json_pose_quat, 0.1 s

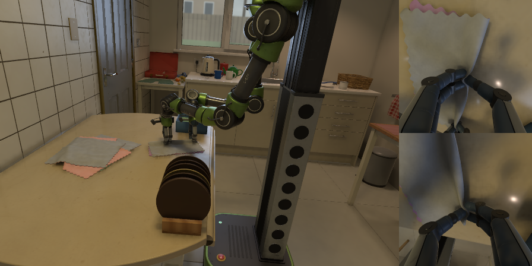R 357 -157 803, -2 8 -100, 26 -96 -9, 0, tips 0 -7 142, 12 7 145, -12 7 145. L 498 -99 804, -4 9 -100, 45 -89 -10, 0, tips 0 6 142, 12 -7 144, -12 -6 144. Base. Camera 273 1120 1342, 4 -93 -36, -100 -6 6
{"right": {"position": [0.357, -0.157, 0.803], "rotation": [0.043, -0.990, -0.132, 0.004], "gripper": 0.000, "thumb": [0.000, -0.007, 0.142], "index": [0.012, 0.007, 0.145], "middle": [-0.012, 0.007, 0.145]}, "left": {"position": [0.498, -0.099, 0.804], "rotation": [0.047, -0.972, -0.231, 0.011], "gripper": 0.000, "thumb": [0.000, 0.006, 0.142], "index": [0.012, -0.007, 0.144], "middle": [-0.012, -0.006, 0.144]}, "base": [0.000, 0.000, 0.000]}

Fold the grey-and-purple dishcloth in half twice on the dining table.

{"right": {"position": [0.358, -0.159, 0.800], "rotation": [0.044, -0.991, -0.128, 0.004], "thumb": [0.000, 0.009, 0.133], "index": [0.012, -0.007, 0.139], "middle": [-0.012, -0.005, 0.139]}, "left": {"position": [0.499, -0.102, 0.799], "rotation": [0.050, -0.972, -0.228, 0.011], "thumb": [0.000, -0.009, 0.134], "index": [0.012, 0.005, 0.139], "middle": [-0.012, 0.006, 0.138]}}
